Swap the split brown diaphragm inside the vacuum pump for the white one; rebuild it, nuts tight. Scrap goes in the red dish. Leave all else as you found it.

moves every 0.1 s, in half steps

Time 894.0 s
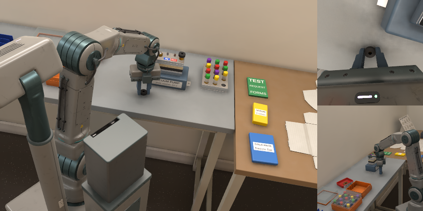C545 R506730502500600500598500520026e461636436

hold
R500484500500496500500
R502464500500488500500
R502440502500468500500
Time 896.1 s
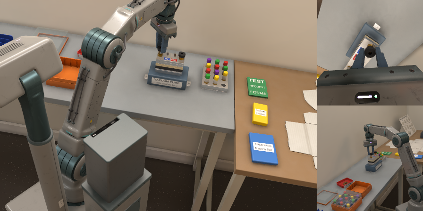C545 R520693528500600500447500585026e474644454

hold
R500504500
R500510500
R500512500
R500512498
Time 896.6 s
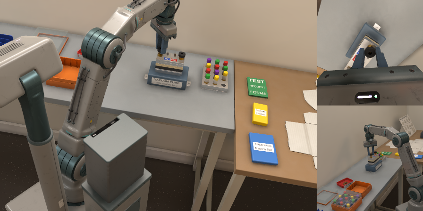C545 R520695528500600500448500585026e474644454

R500496500
hold
hold
hold
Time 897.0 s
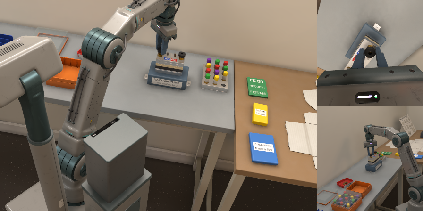C545 R520695528500600500448500585026e474644454

hold
hold
hold
R498502500
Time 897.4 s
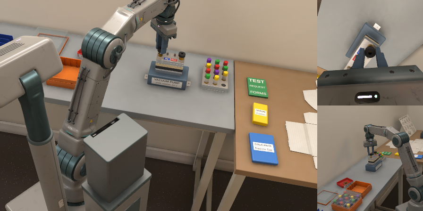C545 R520694528500600500448500585026e474644454

R498504500
R498504498
hold
R500502498
hold
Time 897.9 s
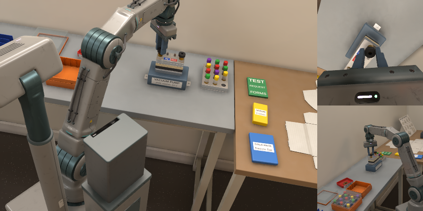C545 R520695527500600500448500585026e474643454

R502502498
R502504500
hold
hold
R500502502
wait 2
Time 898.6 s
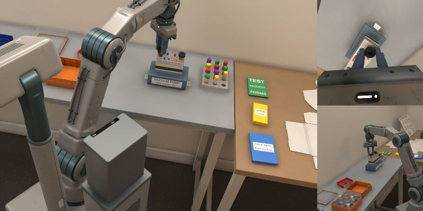C545 R520695528500600500448500585026e474644454

R500504500
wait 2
R500504498500548498500
R500504498500598498500
R500506500500622498500
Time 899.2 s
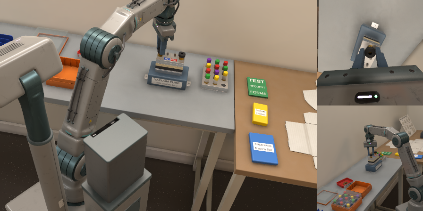C545 R520695527500600500468500595026e473643454

R500504498500624500500
R500504498500624500500
R500504498500624500500
R500504498500624498500
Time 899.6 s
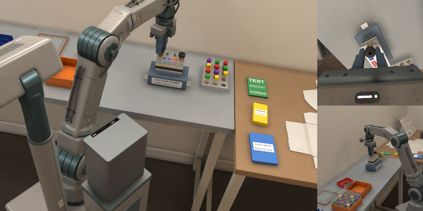C545 R520695528500600501554500584026e471644456

R500504498498624498500
R500504498498624498500
R500504496500624498500
R500504496500624498500
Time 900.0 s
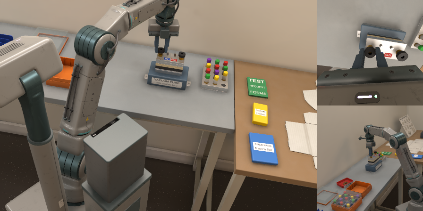C545 R520695528500600501600500499026e468644458

R500504496500624500500
R500504496498624500500
R500504496498624498500
R500504496500624498500
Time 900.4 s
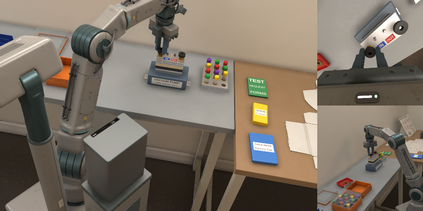C545 R521695528500600501562501422026e466644460

R500504498500624498500
R498504498498624500500
R498504498500624500500
R498504498500624498500
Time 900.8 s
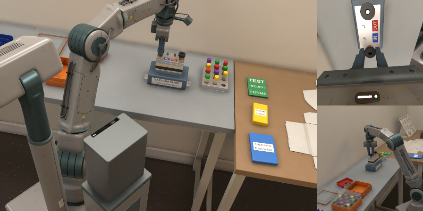C545 R521696528500600501477501403026e463645462

R498504498498624500500
R498504498500624500500
R500504498500624498500
R500504498500624498500e487506514
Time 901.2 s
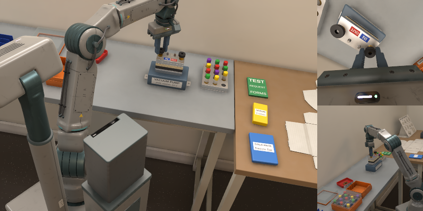C545 R521696527500600501415500447026e460647465

R500504498500616498508
R500504498500574498500
R500504498498522498510
R500504498498456500508
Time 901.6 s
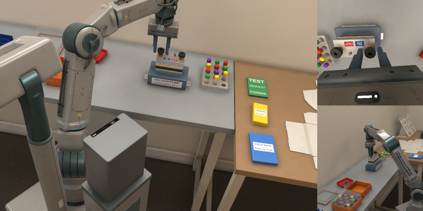C545 R521696527500600500400500509036e458648467

R500500500500406502500
R500498500500384502500
R500500500500378500500
R500500500500376502500
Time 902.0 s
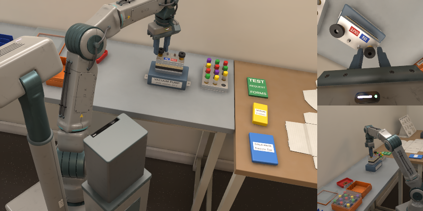C545 R520696527500600500423500437034e461646464

R500500498500378502500
R500500500500378502500
R500500500500378500500
R502498500500378500500
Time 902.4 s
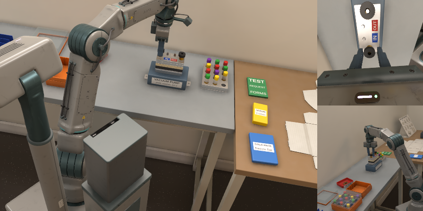C545 R520696527500600500501500400034e464645461

R500500502498378502500
R500500500498378502500
R500500500500378502500
R498498500500378500500
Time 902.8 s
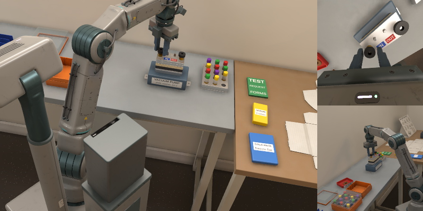C545 R520696527500600500579500438034e467644459

R500500500500378500500
R500500500500378502500
R500500498500378502500
R500500500500378500500
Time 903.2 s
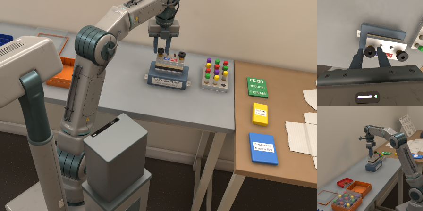C545 R520696527500600500597500523034e469644457

R500500500500378500500
R500500500498378500500
R500500500498378500500
R498500500500378502500
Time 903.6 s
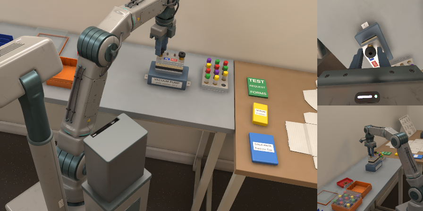C545 R520696527500600500543500590034e471644455

R500500500500376502500
R500498500500376502500
R500498500500386502494
R500500500500428500500
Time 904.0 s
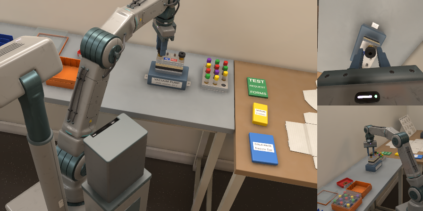C545 R520696527500600500458500591028e473644454

R500500500500480500493
R500500500500546500500
R500500498500596500493
R500500498500618498500
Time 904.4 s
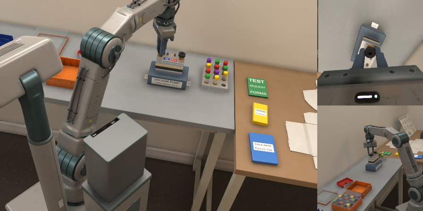C545 R520696528500600500479500598025e473644454

R500500498500622498500
R500500498500624498500
R500500498500624498500
R500500498500622498500
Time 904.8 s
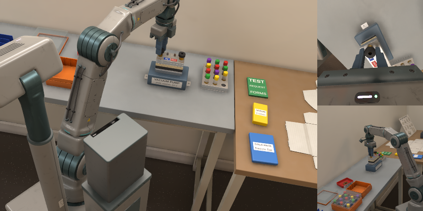C545 R520696528500600500564500577025e470644456

R500500498500622498500
R500500498500624498500
R500500498500624498500
R500500498500622498500
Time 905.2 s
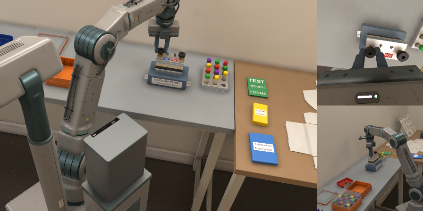C545 R520696528499600500600501510025e468644458

R500500498500622498500
R500500498498622498500
R500500498498624498500
R500500498498624498500
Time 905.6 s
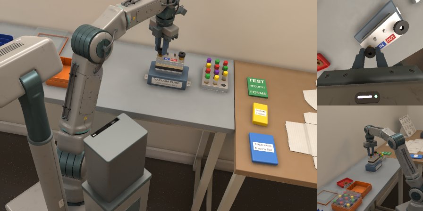C545 R520696528499600501561501421025e466645460

R500500498498622498500
R500500498498622496500e491502507
R500500498498622498500
R500500498500622498500
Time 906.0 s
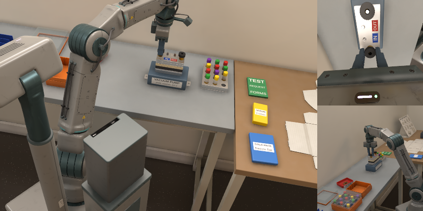C545 R521696528500600501477501403025e463645461

R500500498500622498500
R500500498500624498500
R500500498500624498500
R500500498500622498500
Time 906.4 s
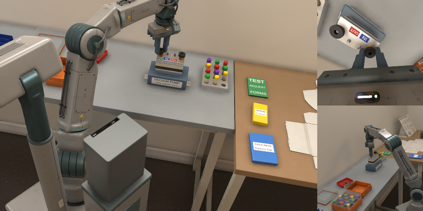C545 R521696528500600500415500448025e460646465

R500500498500614498508
R500500498500572498500
R500500498500528498500
hold
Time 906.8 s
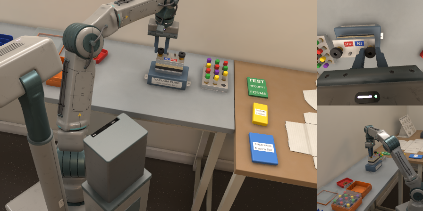C545 R521696528500600501401500511026e458647467

hold
R500500498498450500510
R500498498498400500508
R502498500500378502500
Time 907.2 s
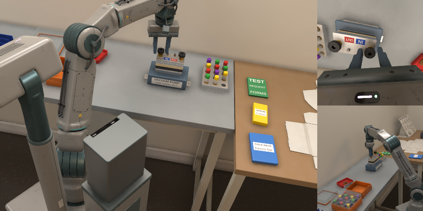C545 R521696527500600500403500477034e459647465

R500500500500376502500
R500500500500378502500
R498500500500378502500
R500500500500378500500
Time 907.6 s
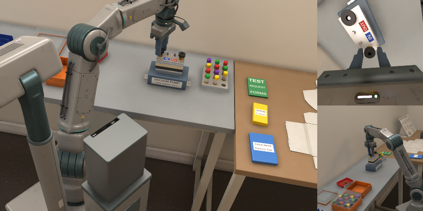C545 R521696527500600500448500415034e463645462

R500500500500378500500
R500500500498378500500
R500500502498378502500
R500500500500378502500
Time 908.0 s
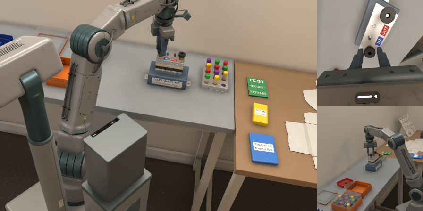C545 R520696527500600500544500410034e465645460

R500500500500378502500
R500498500500378502500
R500500500500378500500
R500500498500378500500
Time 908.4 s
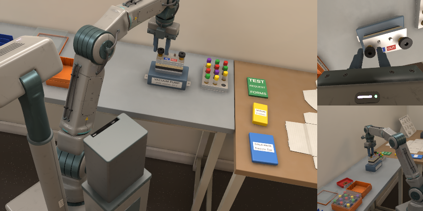C545 R521696527500600500598500478034e468644458

R498500500498376502500
R500500502498378502500
R500500500500378502500
R500500498500378500500
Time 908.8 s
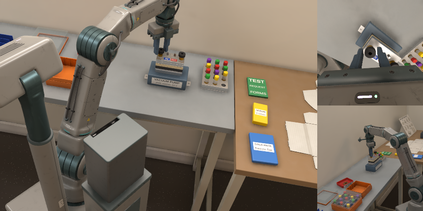C545 R520696527500600500578500563034e470644456

R500500500500378500500
R500500500500378502500
R500498500500378502500
R500500500500378502500
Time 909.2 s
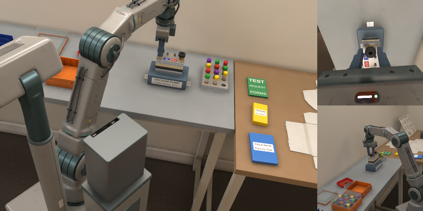C545 R520696527500600500500500600034e473644455

R500500500500386500495
R502500500500426500500
hold
hold
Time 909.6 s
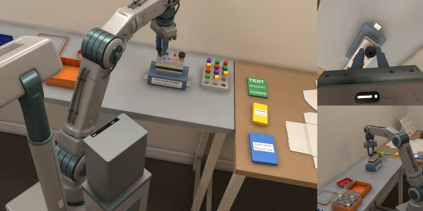C545 R520696528500600500447500585029e474644454

R498500498500508500492
R498500498500550500500
R500500498500596500500
R500500498500618500500
